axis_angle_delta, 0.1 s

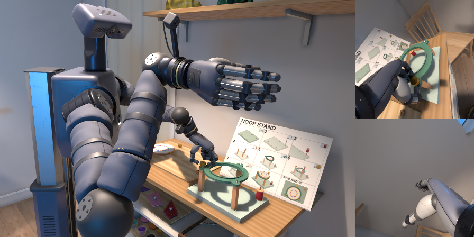R 428 -469 555, 99 -13 0, -13 -99 -7, 96, tips 15 -12 123, 21 106 124, 4 106 125, -13 107 122, -28 104 102. L 449 51 134, 0 0 -100, -95 31 0, 19, tips 17 -23 107, 17 -71 108, 6 -43 74, -10 -40 66, -22 -39 60. Base. Camera 227 -932 600, 11 96 -26, 99 -10 4

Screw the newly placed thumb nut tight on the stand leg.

right position: 0.0 0.0 0.0
left position: 0.0 0.0 0.0; rotation: -0.05 0.24 -0.97 0.1; gripper: 1.7; thumb: 0.0 -0.2 0.0; index: 0.0 0.3 0.0; middle: 0.0 0.0 0.0; little: 0.1 0.0 0.0
base: 0.0 0.0 0.0
